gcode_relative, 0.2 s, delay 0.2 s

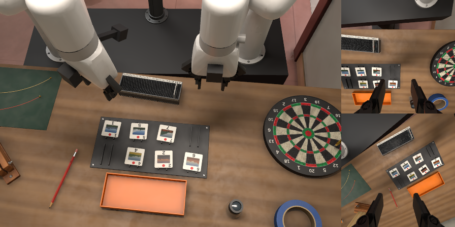R 408 -79 276, -5 3 -100, 59 81 0, 58. L 353 174 206, -1 1 -100, 7 100 1, 50. Camera 774 104 881, -44 -4 -90, -3 100 -3

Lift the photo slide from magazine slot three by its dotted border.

T1 G91 G1 X8.0 Y-0.9 Z-2.7 A0.5 B0.8 C-12.2 S43.6
T2 G91 G1 X-13.7 Y-24.6 Z-26.5 A0.4 B-0.4 C-1.5 S34.0
